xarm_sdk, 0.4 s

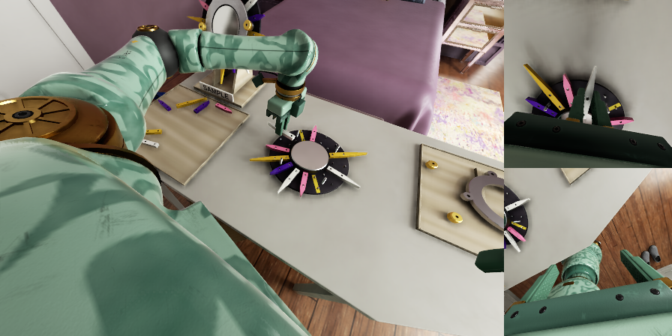R 384 -155 256, 0 0 -100, 0 -100 0, 110. L 525 287 60, -1 0 -100, 99 12 -1, 13. Base. Head 48 57. Camera 192 52 456, 36 40 -84, 74 -67 0
right.set_servo_cartesian([383.5, -155.0, 255.7, 179.9, 0.1, 0.0])
right.set_gripper_position(850)
left.set_servo_cartesian([524.9, 287.3, 60.0, -179.4, -0.1, 97.0])
left.set_gripper_position(102)
base.move(0.0, 0.0, 0.0)
head.move(47.9, 57.1)

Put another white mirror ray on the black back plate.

right.set_servo_cartesian([383.4, -155.0, 255.8, 180.0, 0.1, 0.0])
left.set_servo_cartesian([525.0, 287.1, 58.4, -179.4, -0.1, 96.5])
left.set_gripper_position(2)
base.move(0.0, -0.1, 0.0)
